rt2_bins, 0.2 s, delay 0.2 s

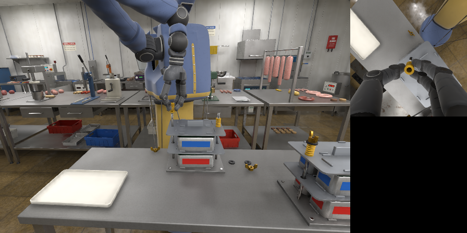R 505 -189 284, -6 -10 -99, -45 89 -7, 10, tips 0 -18 176, 15 17 178, -15 12 177. Base. Camera 1241 -381 485, -92 25 -31, 27 96 -2

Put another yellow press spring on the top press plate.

0 128 128 128 128 128 128 255 128 128 128 128 128 128 128 128 128 128 128 128
